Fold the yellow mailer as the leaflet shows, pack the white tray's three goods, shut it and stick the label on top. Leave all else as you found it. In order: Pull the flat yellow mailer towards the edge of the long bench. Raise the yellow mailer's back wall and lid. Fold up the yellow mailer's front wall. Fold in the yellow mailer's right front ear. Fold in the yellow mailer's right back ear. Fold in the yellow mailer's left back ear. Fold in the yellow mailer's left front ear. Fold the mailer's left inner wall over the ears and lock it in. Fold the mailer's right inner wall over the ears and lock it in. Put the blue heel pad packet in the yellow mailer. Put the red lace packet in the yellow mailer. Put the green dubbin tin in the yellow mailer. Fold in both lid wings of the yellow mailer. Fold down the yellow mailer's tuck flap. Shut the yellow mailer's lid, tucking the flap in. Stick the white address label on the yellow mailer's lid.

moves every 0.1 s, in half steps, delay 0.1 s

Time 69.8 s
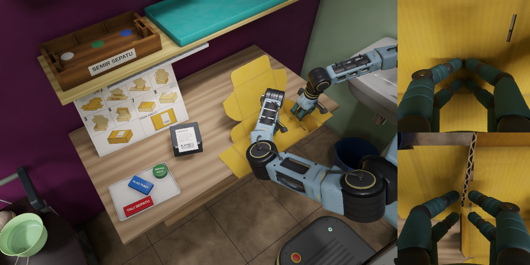C551 R598745461492599511417500444009t519487631i519513631m481513631r481486631e675668457 L559752441499600502417500444003t519510631i519490631m481491631r481510631e539688367

Rt500505500i500495500m500495500r500505500
Rt500505500i500495500m500495500r500505500 Li500489504
Rt500501500i500499500m500495500r500505500
Rt500504498i500495498m500495498r500504498
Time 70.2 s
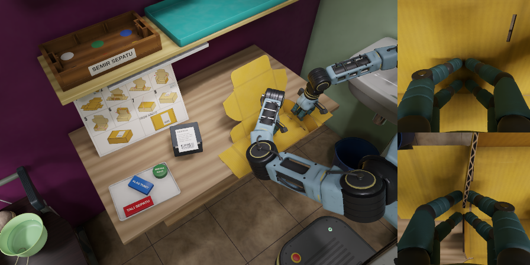C551 R598745461492599511417500444000t519492632i519509632m481508632r481491631e675668457 L559752441499600502417500444003t519510631i519490631m481491631r481510631e539688367

R498502499t500509495i500486493m500487493r500512494
R495502497t500514492i500478488m500480488r500520488
R493502498t500514492i500477487m500479487r500522487
R493500496m500480488r500521488
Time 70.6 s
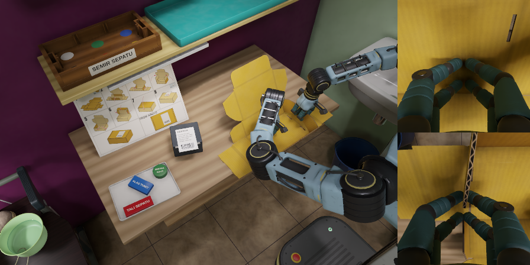C551 R598745461492599511417500444000t519494630i519508631m481506631r481492631e675668457 L559752441499600502417500444003t519510631i519490631m481491631r481510631e539688367

R493500496
R493502496t500513494
R495506497499500498500
R495510497497500497500 Li500490504
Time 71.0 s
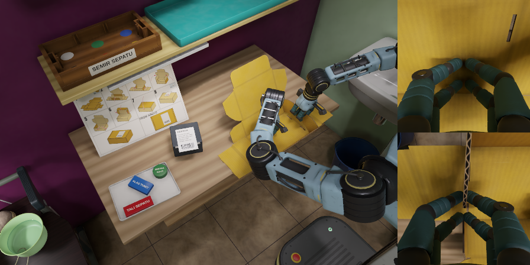C551 R597745460492599511417500444000t518494630i519507631m481506631r481493630e674668457 L559752441499600502417500444003t519510631i519490631m481491631r481510631e539688367

R496520499492500494500
R495528497489500493500
R496540499486500490500
R496548499484500488500
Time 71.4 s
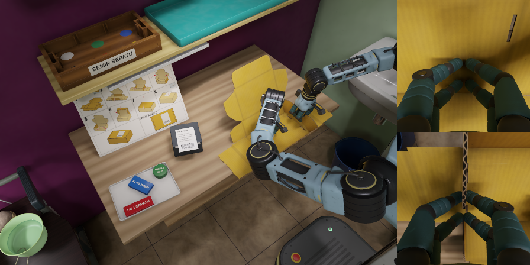C551 R596746460495600507417500444000t518494630i519507630m481506630r481493630e671669456 L559752441498600503417500444003t518510631i519490631m481491631r481510631e539688367

R498554499484500490500
R500558500489498491500
R502556499492498494500 Lt500508502
R502546501 L498524499
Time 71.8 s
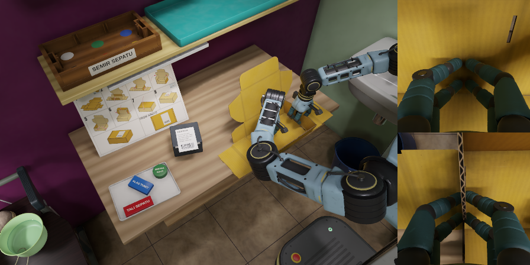C551 R596750459499600502417500443000t517494630i519507630m481506629r481493629e668671456 L559752441499600503417501444004t518510631i519490632m481491631r481510631e539688367

L498506488510496497500i500490503
L496486474519492492500e454502445
L479478458525488486500t501507503e435500415
L458474450530486482500t501504502i500495501e428498394
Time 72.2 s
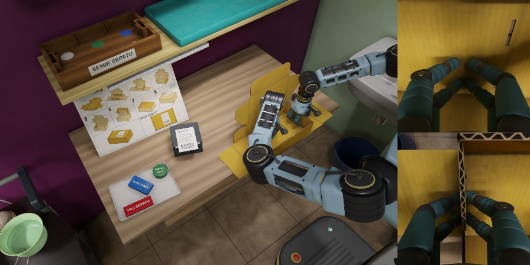C551 R596753459500600500418500443000t517494630i519507630m481506630r481493630e668673455 L558751438502599510420508441017t518516633i519483634m481491631r481510631e534688361

Re495500497 L426480441535482477500t501496499i500505498e428498365
L401488434539480471500t500493498i500508497e433494343
L382492427542480466500i500508497
L377494425541480463500
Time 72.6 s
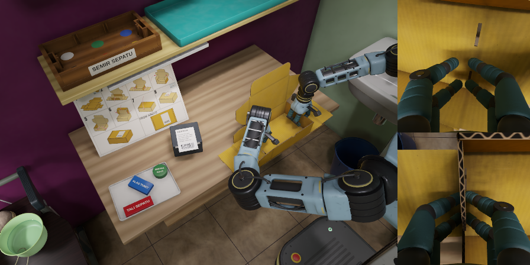C551 R596753459500600500418500443000t517494630i519507630m481506630r481493630e667672455 L545748429515594531429532437007t518511632i519488632m481491631r481510631e523688337

L380494442539478463500t500498499
L386498470535476464500
L395502513527472467500
L407506551520468469500
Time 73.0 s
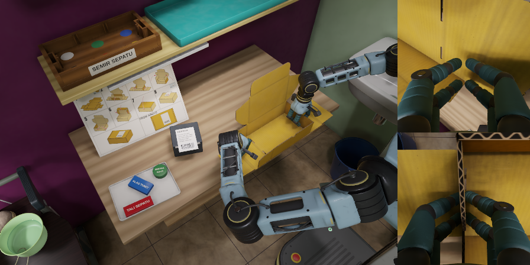C551 R596753459500600500418500443000t517494630i519507630m481506630r481493630e667672455 L528747422526582550444555438004t518510631i519490631m481491631r481510631e520686321

L423508571512468471500
L442510576509472474500
L473510569505480482500
L504508561
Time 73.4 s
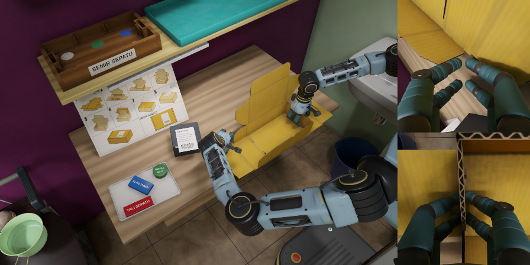C551 R596753459500600500418500443000t517494630i519507630m481506630r481493630e667672455 L516748432530573561465568436003t518509631i519490631m481491631r481510631e522690327

L528508552501494496500
L539506547
L533506532
hold
